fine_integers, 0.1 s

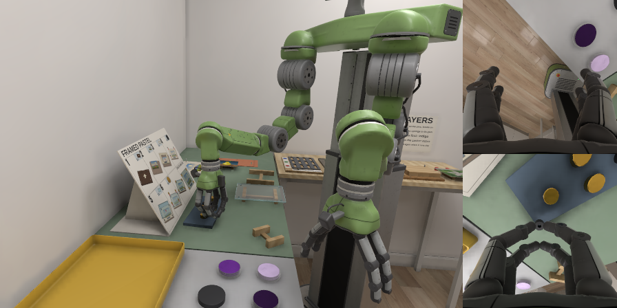R 485 -60 54, -3 7 -100, -92 -40 0, 11, tips 18 -13 146, 18 13 146, -18 6 143, -18 -7 143. L 411 394 139, 0 0 -100, 17 -98 0, 126, tips 18 74 147, 18 -74 147, -18 -74 147, -18 74 147. Base. Camera 823 708 478, -44 -86 -26, -89 45 4
48497,-6008,5437,-25924,16968,981,1056,1845,-1340,14605,1842,1317,14563,-1842,644,14324,-1842,-743,14326,41149,39359,13872,-31281,-2728,-28,12610,1842,7401,14657,1842,-7408,14653,-1842,-7408,14653,-1842,7408,14653,0,0,0

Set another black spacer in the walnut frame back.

48486,-5954,8379,-25948,16981,1005,0,1845,-754,14369,1842,546,14253,-1842,535,14303,-1842,-560,14243,41130,39347,13885,-31273,-2728,-30,12610,1842,7401,14657,1842,-7409,14653,-1842,-7409,14653,-1842,7409,14653,5,2,0
